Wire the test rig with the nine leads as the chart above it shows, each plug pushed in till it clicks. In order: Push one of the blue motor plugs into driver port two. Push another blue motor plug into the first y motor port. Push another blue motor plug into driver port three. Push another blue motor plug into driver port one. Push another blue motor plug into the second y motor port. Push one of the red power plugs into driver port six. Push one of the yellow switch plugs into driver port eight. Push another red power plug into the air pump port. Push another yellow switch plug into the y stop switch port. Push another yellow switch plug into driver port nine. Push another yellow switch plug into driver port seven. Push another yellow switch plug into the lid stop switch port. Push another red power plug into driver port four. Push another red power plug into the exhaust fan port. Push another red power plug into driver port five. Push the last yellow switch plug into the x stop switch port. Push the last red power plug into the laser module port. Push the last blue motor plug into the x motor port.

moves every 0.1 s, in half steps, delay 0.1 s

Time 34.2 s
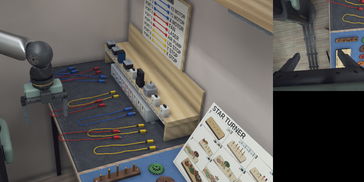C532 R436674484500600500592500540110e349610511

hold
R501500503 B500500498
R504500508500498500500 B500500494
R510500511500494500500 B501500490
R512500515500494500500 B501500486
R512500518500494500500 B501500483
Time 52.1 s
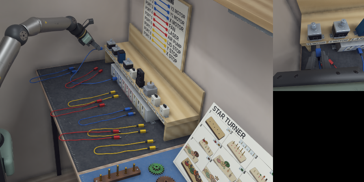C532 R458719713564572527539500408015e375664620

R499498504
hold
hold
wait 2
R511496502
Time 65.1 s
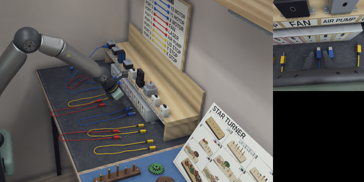C532 R501742607552582524542500409026e404640561

R500530500500502500500
R500536500500504500500
R498532499
R498518499
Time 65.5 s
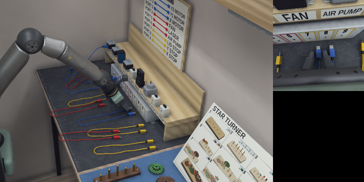C532 R501748607552582523540500408026e406642563

R500506500
hold
hold
R500500500500500500474
hold
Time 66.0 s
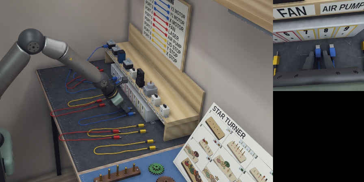C532 R501749606552582523540500408026e407643564

hold
hold
R499498502
R499486502
R498472503
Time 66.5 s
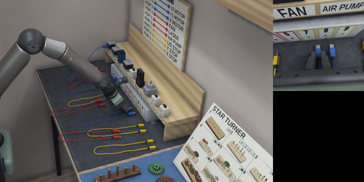C532 R501749607552582523540500408015e407643564

R492452512
R486440522
R482444527
R483456530e476484503
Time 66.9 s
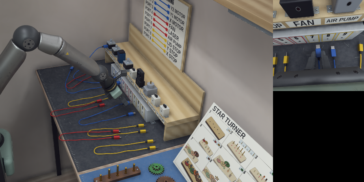C532 R499740609552582523540500408015e402639564

R481464540
R477470550
R471476562
R466484571
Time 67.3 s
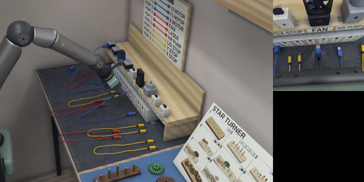C532 R494731620552582523540500408015e395636568

R461490582
R458494592
R455496597
R455496597
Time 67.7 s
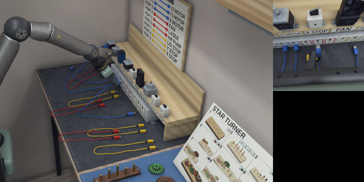C532 R486728636552582523540500408015e391636577

R458494592
R461496585
R467502572
R471508562e495518530
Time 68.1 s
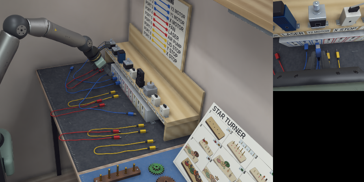C532 R477728656552582523540500408015e386639588

R478516552
R480522549
R482532546
R486540539
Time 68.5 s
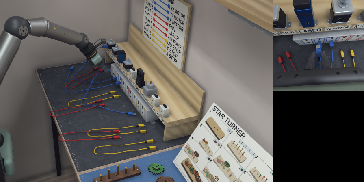C532 R471732670552582523540500408015e385645597

R490546534
R493550529500498500500
R496544521
R498532511
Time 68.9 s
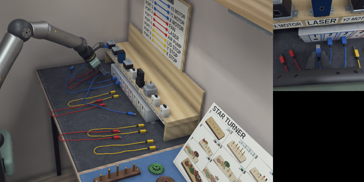C532 R469741676552582523540500409015e385650603

R498516506
hold
hold
hold
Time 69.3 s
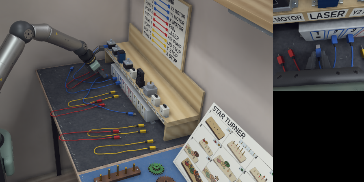C532 R469745678552582523541500409015e385653606

R513494502
R526490505500502500500
R529494507
R523498508
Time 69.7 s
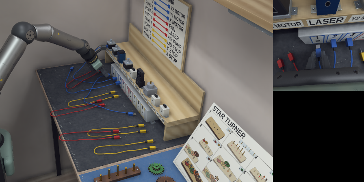C532 R472744679552582523540500408015e387654606

R524500511
R527500513
R528500511
R528500511
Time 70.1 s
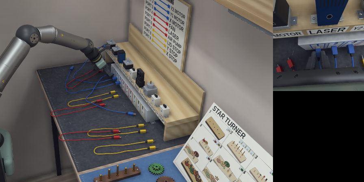C532 R476744681552583522540499408015e391657607

R528500511
R521500509
R513500506
R505500503
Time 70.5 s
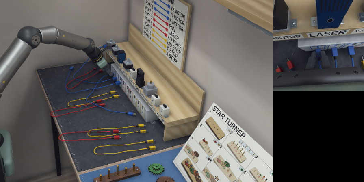C532 R477744681551583522540499408015e393659607

R502500501
R498500499
hold
hold
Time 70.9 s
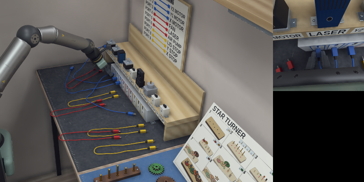C532 R477744681552582523540500408015e392658607

R498498499500500500511
hold
hold
hold
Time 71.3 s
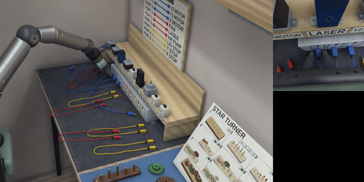C532 R477744681552582523540500408026e391658607

hold
R495490497
R490478493
R488464482500504500500
R487460472500508500500
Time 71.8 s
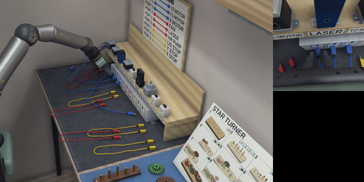C532 R475739679553582522539500408026e389654605

R493466467500510500500
R503478459500510500500
R516488443500514500500
R521492428500516500500
